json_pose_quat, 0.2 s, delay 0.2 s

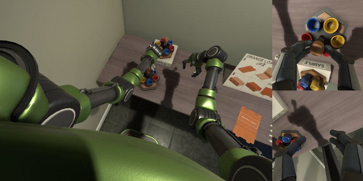R 650 -159 1061, -1 -2 -100, -43 -90 2, 63, tips 0 -40 145, 12 40 147, -12 39 147. L 617 110 962, -3 -21 -98, 9 97 -21, 28, tips 0 24 145, 12 -21 146, -12 -22 146. Base. Camera 90 21 1816, 37 13 -92, 34 -94 0
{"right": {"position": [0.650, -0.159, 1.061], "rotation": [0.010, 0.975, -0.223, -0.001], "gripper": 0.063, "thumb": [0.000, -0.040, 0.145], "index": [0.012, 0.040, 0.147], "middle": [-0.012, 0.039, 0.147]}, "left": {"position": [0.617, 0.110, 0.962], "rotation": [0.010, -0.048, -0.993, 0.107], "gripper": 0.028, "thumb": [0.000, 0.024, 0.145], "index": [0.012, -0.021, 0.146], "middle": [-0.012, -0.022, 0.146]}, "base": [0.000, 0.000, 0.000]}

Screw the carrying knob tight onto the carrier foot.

{"right": {"index": [0.012, 0.040, 0.146], "middle": [-0.012, 0.040, 0.147]}, "left": {"position": [0.619, 0.109, 0.962], "rotation": [0.029, -0.291, -0.951, 0.097], "gripper": 0.013, "thumb": [0.000, 0.014, 0.143], "index": [0.012, -0.017, 0.145], "middle": [-0.012, -0.016, 0.145]}}
